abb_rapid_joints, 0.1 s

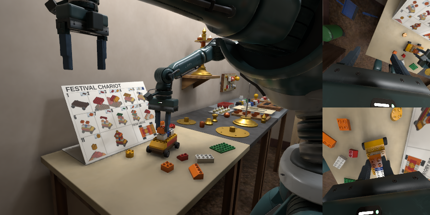R joints 93 10 -113 87 -84 66 -26, 447 3 103, -1 3 -100, 98 19 -1, 30. L joints 106 65 -85 104 -79 107 51, 423 332 344, 1 0 -100, 19 -98 0, 88. Torso joints 424. Base. Camera -24 586 346, 62 -76 -21, -77 -64 3
T_ROB_R: MoveAbsJ [92.6,10.2,-113.3,86.5,-84.4,66.1,-26.4], vmax, fine, tool0;
T_ROB_R: g_MoveTo 30.3;
T_ROB_L: MoveAbsJ [105.8,65.3,-84.9,103.8,-79.0,106.8,51.5], vmax, fine, tool0;
T_ROB_L: g_MoveTo 88.4;
Set_torso [423.5];
Set_base [0.0,0.0,0.0];

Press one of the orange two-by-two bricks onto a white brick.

T_ROB_R: MoveAbsJ [92.4,10.1,-113.5,86.4,-84.6,65.9,-26.4], vmax, fine, tool0;
T_ROB_R: g_MoveTo 0.5;
Set_base [0.2,0.0,0.0];
